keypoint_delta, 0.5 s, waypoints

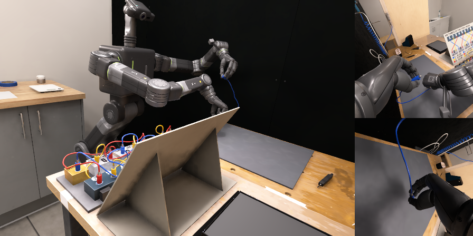R 242 355 1051, -3 97 -26, 99 0 -10, 7, tips 15 35 124, 24 58 125, 6 57 125, -10 43 56, -22 42 51. L 263 124 1149, -22 88 -43, -62 21 75, 9, tips 14 -32 125, 23 -56 125, 6 -57 125, -10 -43 56, -22 -42 51. Base. Camera 1292, 3 32 95, 100 -8 0

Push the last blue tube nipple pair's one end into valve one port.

R517466441510506520495505521t500513496i499495498m500493497r500499500l501500500 L517557476503509533470510538t501489497i499504499m500505497r500501500l501500500 B500500500
